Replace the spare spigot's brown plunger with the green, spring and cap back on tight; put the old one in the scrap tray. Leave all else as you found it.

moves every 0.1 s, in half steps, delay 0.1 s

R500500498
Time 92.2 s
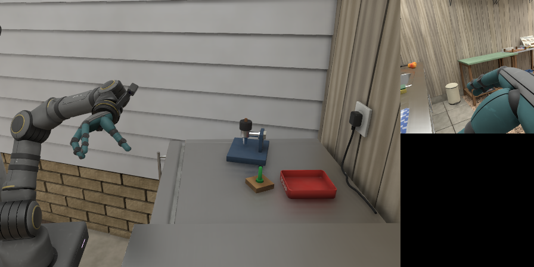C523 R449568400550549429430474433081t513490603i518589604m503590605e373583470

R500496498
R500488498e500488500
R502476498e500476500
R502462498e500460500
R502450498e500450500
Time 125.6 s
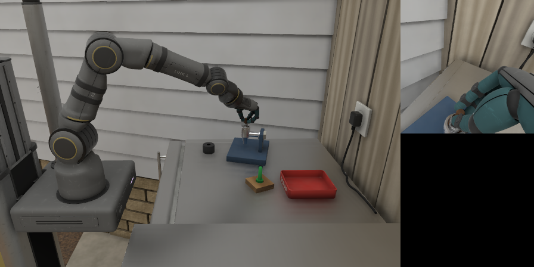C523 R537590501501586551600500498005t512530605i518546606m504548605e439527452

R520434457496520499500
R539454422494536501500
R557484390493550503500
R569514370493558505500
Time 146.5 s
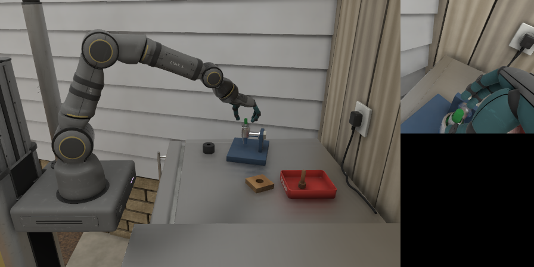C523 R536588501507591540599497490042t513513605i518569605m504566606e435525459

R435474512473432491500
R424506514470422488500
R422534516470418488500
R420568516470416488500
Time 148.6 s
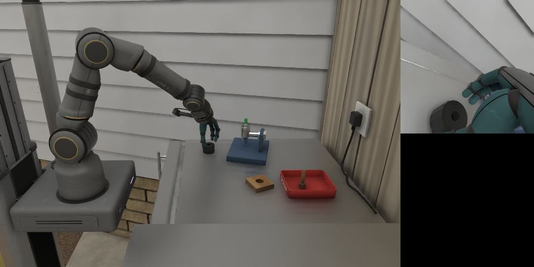C523 R506613505500600500555500584051t513508605i518571605m504571606e434524454

hold
hold
R500500498
hold
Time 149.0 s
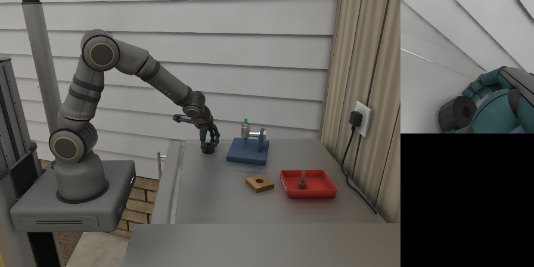C523 R506618506500600500555500583051t513508605i518571605m504571606e437525454

hold
Rt500505500i500495500m500495500
hold
Ri500495500m500495500
Rt500504500i500495500m500494500
Rt499504500i500495500m500494500
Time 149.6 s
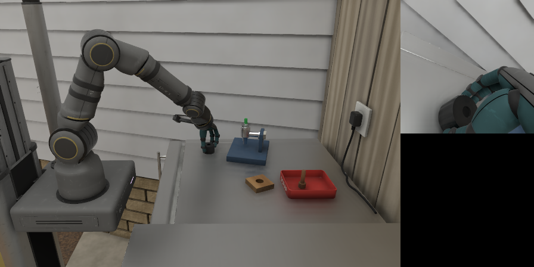C523 R506618506500600500555500583042t513512605i518567605m504567606e437525454

Rt499504500i500495500m500494500
Rt500502499i500499499m500499499
Rt501508499i500496499m500498499
Rt501513498i500493499m500497499
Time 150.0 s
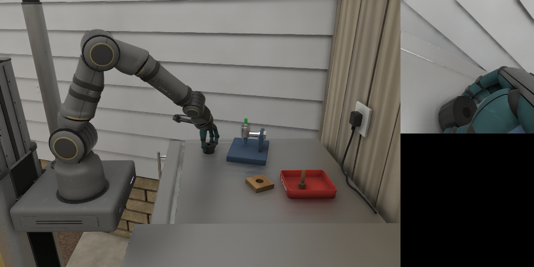C523 R506618506500600500555500583037t513513605i518563606m504562606e437525454

Rt501514498i499492499m500495499
R500490498t501514497i499491498m500494498
R500472498t501514497i499490498m500493498
R511444498500496500500
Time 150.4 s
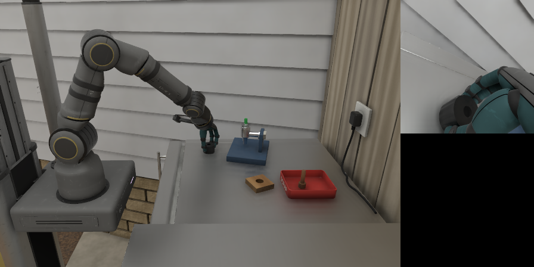C523 R506618506500600500555500583035t513515604i518563605m503562605e437525454

R527414495502488500500i500491499m500494499
R548390493500476500500
R567374490500468500500
R582368487500462500500
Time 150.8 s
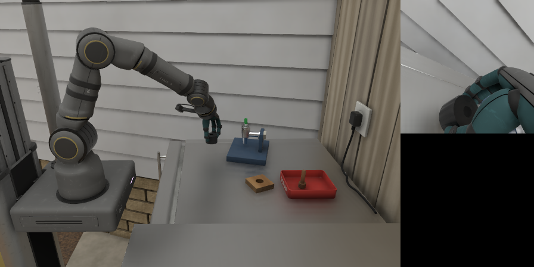C523 R509606505500600500550500586035t513514604i518562605m503562605e434524454

R592370484500458500500
R601392484502456500500
R606430485500458500500
R601470484500460500500
